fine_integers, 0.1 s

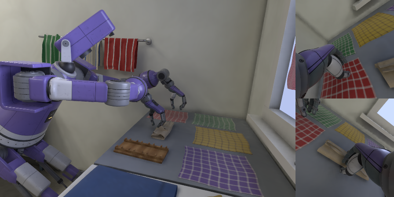R 542 164 809, -1 7 -100, 99 -16 -2, 18, tips 15 30 125, 21 63 125, 4 62 125, -12 64 121. L 655 354 863, 0 0 -100, -100 -2 0, 30, tips 15 -24 124, 21 -69 126, 4 -69 125, -13 -69 122. Base. Camera 593 -818 1157, -11 97 -21, 99 12 6
54202,16386,80866,-23470,-19988,-641,1771,1517,2991,12487,2116,6295,12526,418,6231,12458,-1243,6401,12127,65459,35405,86331,-22370,22025,-7,2971,1526,-2433,12442,2085,-6905,12568,361,-6904,12511,-1299,-6935,12152,0,0,0

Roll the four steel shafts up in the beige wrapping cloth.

54206,16364,80658,-23455,-19977,-597,1909,1517,2945,12492,2115,6283,12577,415,6347,12520,-1241,6406,12124,65482,35413,86317,-22371,22026,-4,3004,1521,-2445,12441,2088,-6905,12571,386,-6965,12518,-1297,-6992,12222,-5,1,0
